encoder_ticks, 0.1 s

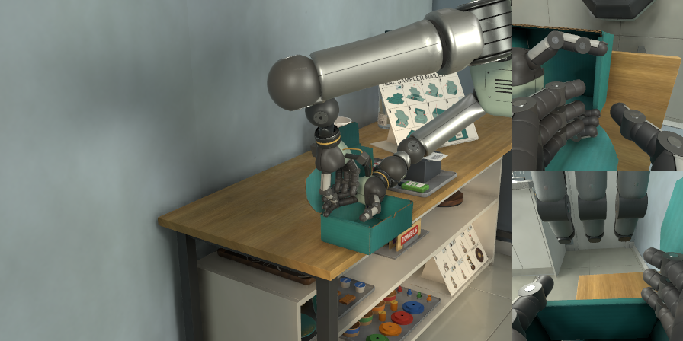R joints 37 30 -84 84 -11 26 121, 431 113 852, 3 98 -19, 100 -3 5, 92, tips 0 -56 145, 23 54 146, 0 54 146, -23 54 146. L joints 74 50 -92 116 -66 -7 60, 431 141 908, -1 -30 -95, 3 95 -30, 25, tips 0 22 144, 23 -21 146, 0 -21 146, -23 -21 146. Torso joints 806. Base. Camera -364 1400 1473, 61 -73 -32, -77 -63 -4
2473,2394,1087,3005,1920,2349,3429,92,0,-56,145,23,54,146,0,54,146,-23,54,146,2886,2619,1004,3370,1301,1963,2733,25,0,22,144,23,-21,146,0,-21,146,-23,-21,146,806,0,0,2048

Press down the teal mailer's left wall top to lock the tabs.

2474,2401,1091,3011,1904,2343,3453,89,0,-53,145,23,51,146,0,51,146,-23,52,146,2869,2635,1020,3334,1315,2033,2749,30,0,26,144,23,-24,146,0,-24,146,-23,-24,146,806,0,0,2048
